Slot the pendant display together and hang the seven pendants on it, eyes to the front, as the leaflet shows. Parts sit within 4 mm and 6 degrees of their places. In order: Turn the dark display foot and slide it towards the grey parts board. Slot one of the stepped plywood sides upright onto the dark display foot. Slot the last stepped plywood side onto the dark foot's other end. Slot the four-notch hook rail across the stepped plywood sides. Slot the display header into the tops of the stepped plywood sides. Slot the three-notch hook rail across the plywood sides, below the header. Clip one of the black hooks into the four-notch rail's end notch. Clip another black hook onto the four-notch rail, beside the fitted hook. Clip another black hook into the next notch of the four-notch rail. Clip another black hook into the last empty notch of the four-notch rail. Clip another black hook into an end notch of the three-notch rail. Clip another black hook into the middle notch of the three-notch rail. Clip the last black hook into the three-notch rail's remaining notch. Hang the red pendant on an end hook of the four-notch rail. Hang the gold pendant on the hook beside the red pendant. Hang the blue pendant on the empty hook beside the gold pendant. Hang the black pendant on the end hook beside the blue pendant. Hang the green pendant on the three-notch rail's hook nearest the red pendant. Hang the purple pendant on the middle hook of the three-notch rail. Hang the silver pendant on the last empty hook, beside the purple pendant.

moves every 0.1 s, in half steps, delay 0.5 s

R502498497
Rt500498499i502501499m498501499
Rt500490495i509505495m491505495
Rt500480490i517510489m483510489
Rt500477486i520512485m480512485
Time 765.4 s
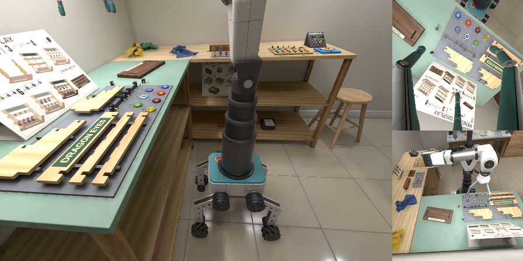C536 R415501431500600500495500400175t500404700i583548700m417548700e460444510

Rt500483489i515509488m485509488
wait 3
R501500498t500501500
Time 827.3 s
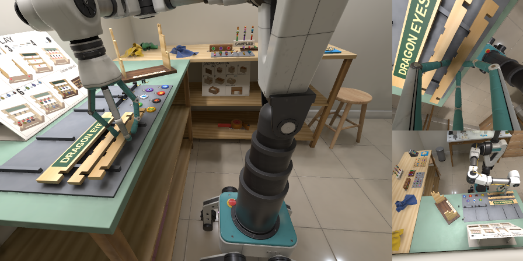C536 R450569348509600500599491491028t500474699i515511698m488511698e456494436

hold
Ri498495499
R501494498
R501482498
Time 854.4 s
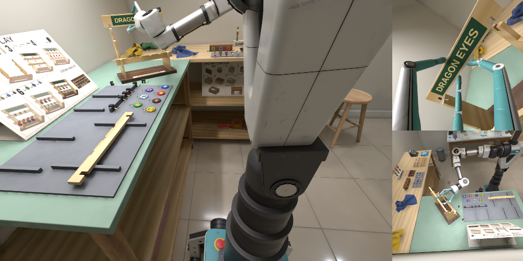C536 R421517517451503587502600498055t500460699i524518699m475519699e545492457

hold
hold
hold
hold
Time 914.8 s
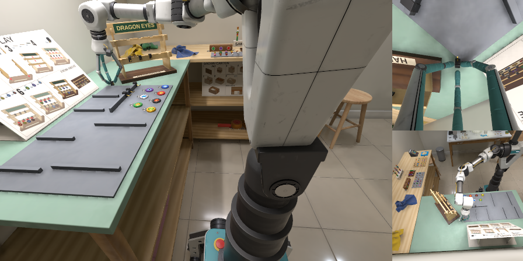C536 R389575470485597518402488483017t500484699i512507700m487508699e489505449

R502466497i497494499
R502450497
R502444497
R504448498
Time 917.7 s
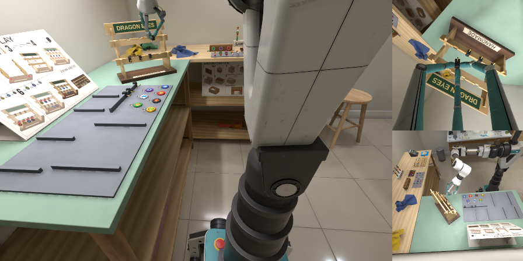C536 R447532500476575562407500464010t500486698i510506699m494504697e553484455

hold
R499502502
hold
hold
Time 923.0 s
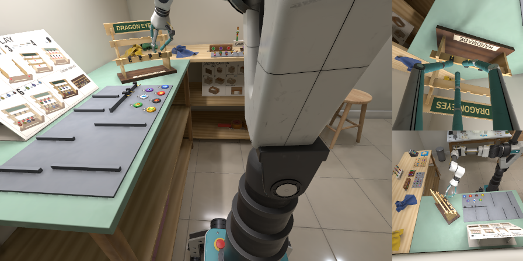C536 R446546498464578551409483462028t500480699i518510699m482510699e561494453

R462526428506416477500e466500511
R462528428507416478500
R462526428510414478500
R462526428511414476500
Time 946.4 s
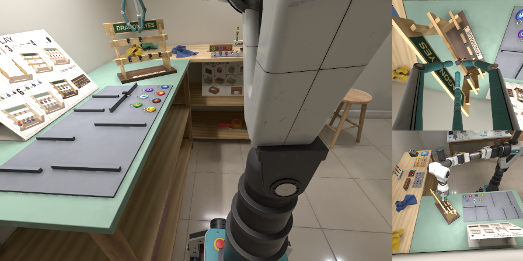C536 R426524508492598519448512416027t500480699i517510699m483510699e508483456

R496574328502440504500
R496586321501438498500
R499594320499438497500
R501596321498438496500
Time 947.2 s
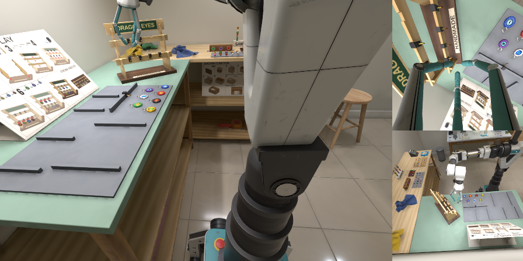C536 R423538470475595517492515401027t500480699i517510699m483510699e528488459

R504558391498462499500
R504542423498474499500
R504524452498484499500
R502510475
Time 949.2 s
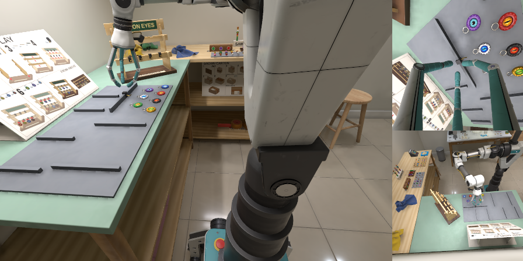C536 R422566429472596502540514409027t500480699i517510699m483510699e525491458

hold
hold
Rt500502500i498499500m502499500
Rt500504500i497498500m504498500
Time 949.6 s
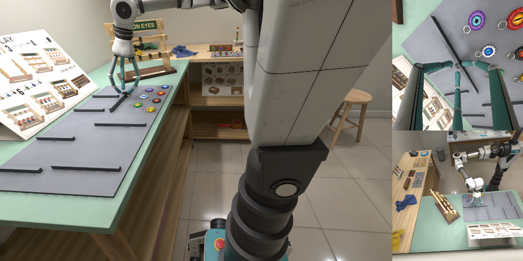C536 R420572429472596502540514409027t500480699i517510699m483510699e523492458

Ri497498500m504498500
R501498498t500504500i497498500m504498500
Rt500504500i497498500
Rt500502499i496498499m504497498
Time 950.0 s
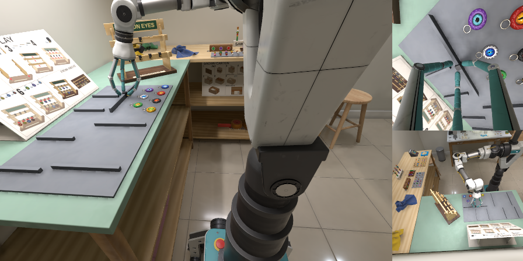C536 R420573429472596502540514409026t500480699i517509699m483510699e523493458

Rt500502499i494497498m507496497
Rt500504499i493496498m508495497
hold
R501492498
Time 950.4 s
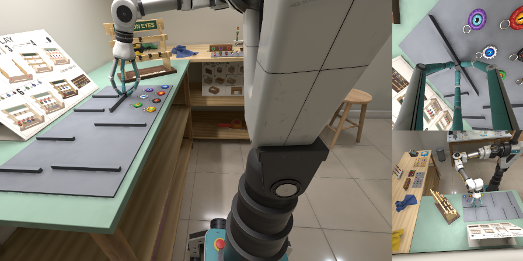C536 R420573429472596502540514409017t500486699i514508699m487508700e523493458

R501484498
R501466498
R501450496t500502499i496499499m504497499
R501444496
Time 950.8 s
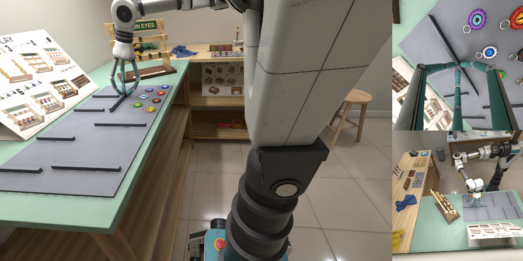C536 R420573429472596502540514410015t500487699i512507699m488507699e523493458

R501450496
R501464498i498499499
hold
hold
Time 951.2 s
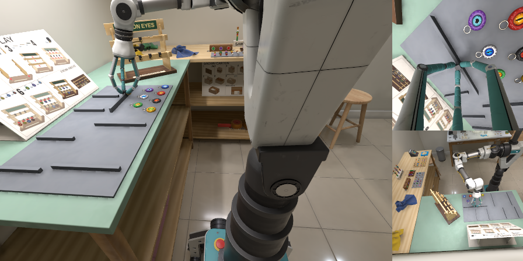C536 R420570429472596502540514409014t500487699i512506699m488507699e524492458

hold
hold
R505486513500506500500i499498500m504496499
R510476531500512500500
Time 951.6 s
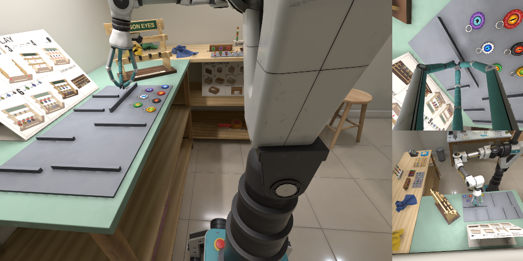C536 R420564429472596502540514410014t500486699i511506698m489507699e524491458

R517456560500520500500
R524440586500528500500t500503499m503495498
R527422613499538502500
R534412632497544501500
R536404643496548502500
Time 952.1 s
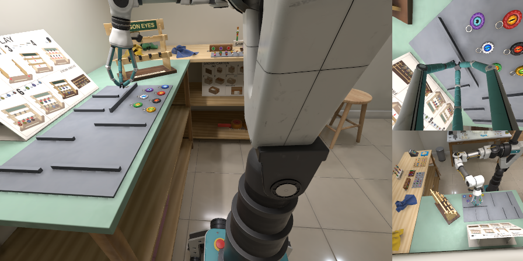C536 R420563430472596503539514409014t500486699i512506699m489507699e525491458

R538402650496550502500
R539400652498550503500
R541402654498550503500
R542406655498550503500
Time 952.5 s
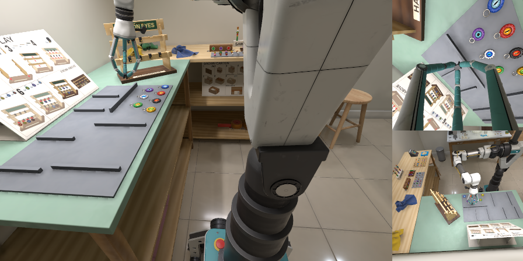C536 R423554444473596506524513404014t500486699i512506699m489506699e531488459

R540412658496552502500
R537424663496552499500
R532442662493552495500t500505499
R527468649493548488500i497498499m504495498
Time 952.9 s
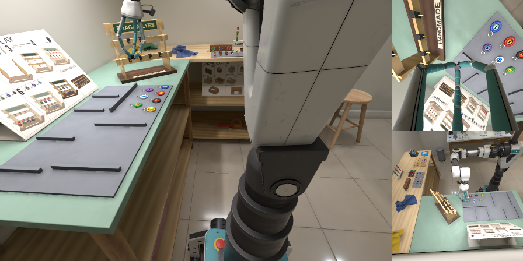C536 R429539468474596511498511401014t500486699i512506699m489506699e536486458

R519490629494540484500
R511506594494530484500m504494498e404494495
R506512562496522485500t500505498
R504508534
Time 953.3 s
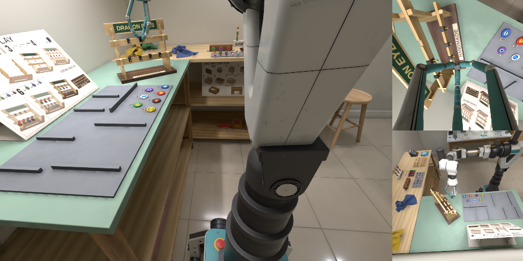C536 R435526494477596515471508405014t500486699i512506699m489506699e531486458

Rt500504499i499499500m504496499
Ri500499500m503496499
hold
hold
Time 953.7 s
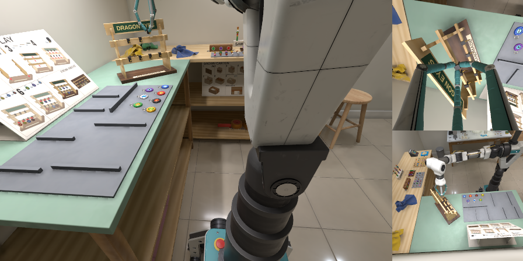C536 R438525514487598514453506412013t500486699i511505699m488506699e517486458

hold
hold
hold
hold
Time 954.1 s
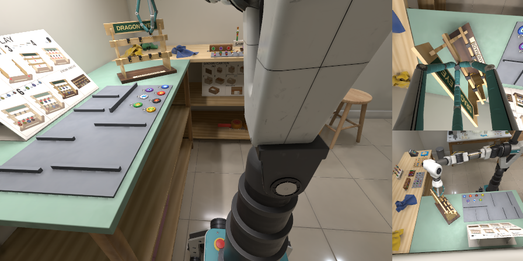C536 R438526517491599514449507414014t500486699i512505699m488506699e514485457

R503498495503500507500
R505500493505502511500
R507502493508502517500
R507504490506502519500
R504510491504502515500
R503514492
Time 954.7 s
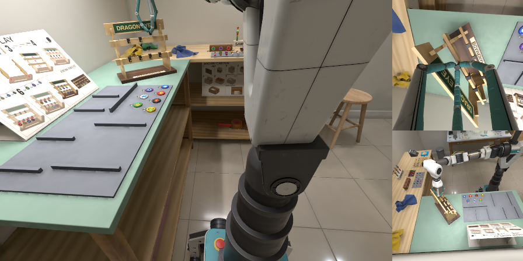C536 R438526517490598515449508414014t500486699i512505699m488506699e515485457

R502518494
R501520496
hold
R504512498
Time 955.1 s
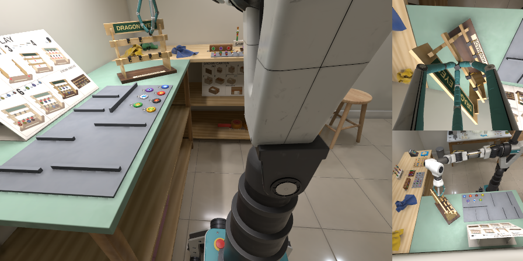C536 R438527517482597518448506415014t500486699i512505699m488506699e524486458

Ri500501500m506496497
Rt500503499i496500499m506497498
Ri497500499
Rm504498499
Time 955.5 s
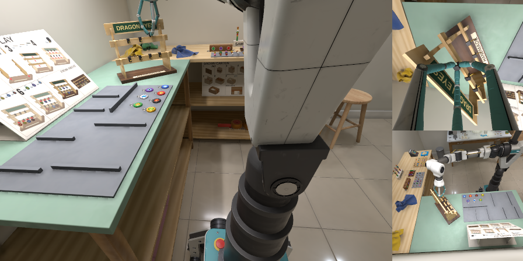C536 R438530516480596519447506415013t500486699i511504698m488506700e526486458

Ri500499500m503498499
Rm502498499
Rt500501500i500500501m500499500
R502496497t500499500i500501500m499500500
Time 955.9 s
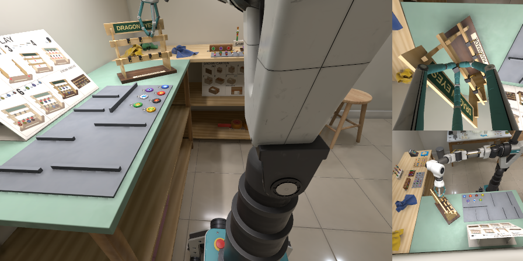C536 R438531516480596519447506415009t500488698i509505698m490505699e527486458

Rt500498500i501501500m499501500
Rt500497500i502501500m498501500
Rt500497500i503502500m498501500
Rt500496500i505503500m494503500
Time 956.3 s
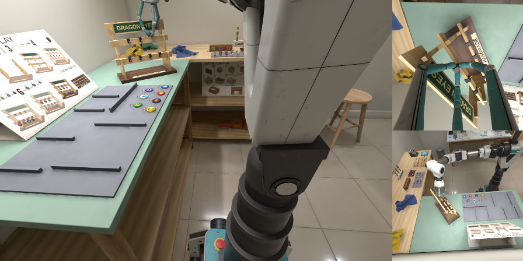C536 R438531516480596519447506415009t500488698i510505698m490505699e527486458

Rt500496501i505503501
Rt500496501i504503501m496503501
hold
Ri502501500
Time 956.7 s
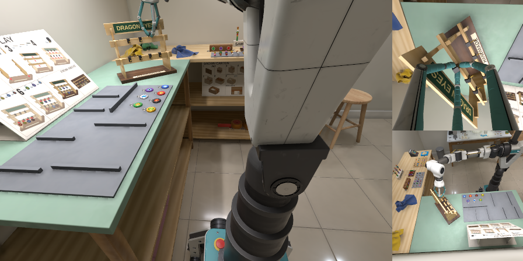C536 R438531516481596518447506415015t500485698i511506698m488506699e527486458

hold
hold
hold
hold
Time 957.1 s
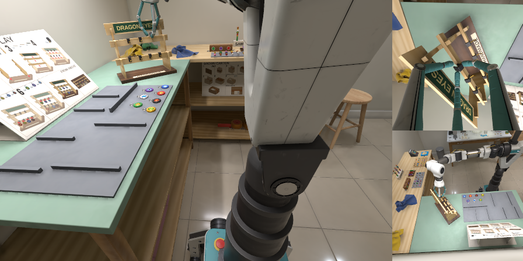C536 R438531516481596518447506415026t500480699i516510699m483510700e527486458

hold
R502490497
R505476493
R507462490
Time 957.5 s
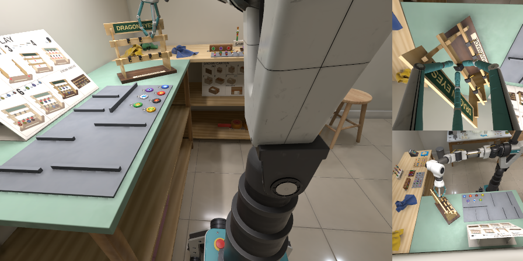C536 R438531516480596519447506415028t500480699i518510699m482510700e527486458

R511454488
R511458488
R508470491
hold
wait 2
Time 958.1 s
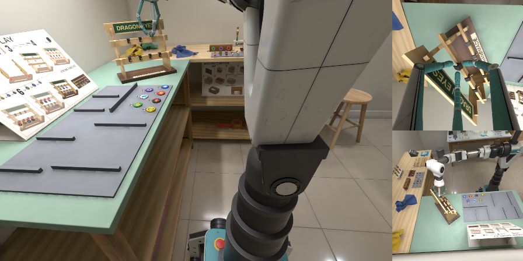C536 R439528516480596519447506415028t500480699i518510699m482510700e526486458

hold
hold
hold
hold
